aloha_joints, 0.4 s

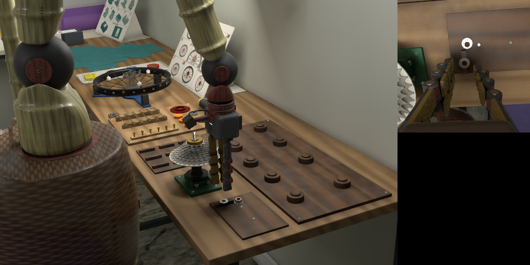R joints 14 5 44 113 1 18 -18, 403 -90 878, -1 1 -100, 6 -100 -1, 31. Torso joints 269. Camera -1 -1190 1487, 28 88 -38, 94 -32 -6
[0.243, 0.085, 0.774, 1.969, 0.013, 0.320, -0.313, 0.24, 0.269]

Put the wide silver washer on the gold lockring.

[0.246, 0.136, 0.809, 1.938, 0.011, 0.261, -0.349, 0.24, 0.269]
